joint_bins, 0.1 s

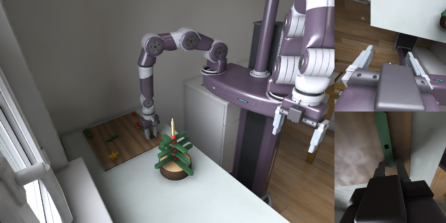R joints 18 64 15 97 1 4 72, 406 -300 803, 1 0 -100, -100 2 -1, 35. L joints 36 -3 19 124 0 40 -35, 282 346 1120, 0 0 -100, 0 -100 0, 94. Torso joints 805. Base. Camera 842 544 1529, -47 -71 -52, -81 58 -6

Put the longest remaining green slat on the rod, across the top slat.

128 129 128 127 128 128 129 34 128 128 128 128 128 128 128 255 128 128 128 128
